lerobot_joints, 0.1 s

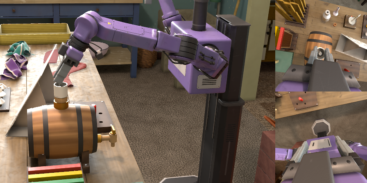R joints 161 20 79 81 96 147 -170, 290 -42 500, 0 0 -100, 0 -100 0, 94. L joints 126 43 61 55 -45 -87 33, 692 406 321, 49 -1 -87, 0 -100 1, 26. Torso joints 658. Camera 778 1874 874, -22 -90 -38, -97 22 4
{"right_j1.pos": 160.6, "right_j2.pos": 19.7, "right_j3.pos": 78.7, "right_j4.pos": 81.5, "right_j5.pos": 96.3, "right_j6.pos": 146.6, "right_j7.pos": -170.4, "right_grip.pos": 100, "left_j1.pos": 126.4, "left_j2.pos": 42.5, "left_j3.pos": 60.5, "left_j4.pos": 54.5, "left_j5.pos": -45.2, "left_j6.pos": -86.7, "left_j7.pos": 33.0, "left_grip.pos": 28, "t1.pos": 658.0}

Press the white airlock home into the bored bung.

{"right_j1.pos": 160.6, "right_j2.pos": 19.7, "right_j3.pos": 78.7, "right_j4.pos": 81.5, "right_j5.pos": 96.3, "right_j6.pos": 146.6, "right_j7.pos": -170.4, "right_grip.pos": 100, "left_j1.pos": 126.0, "left_j2.pos": 43.5, "left_j3.pos": 60.1, "left_j4.pos": 56.1, "left_j5.pos": -46.2, "left_j6.pos": -85.2, "left_j7.pos": 33.0, "left_grip.pos": 28, "t1.pos": 658.0}
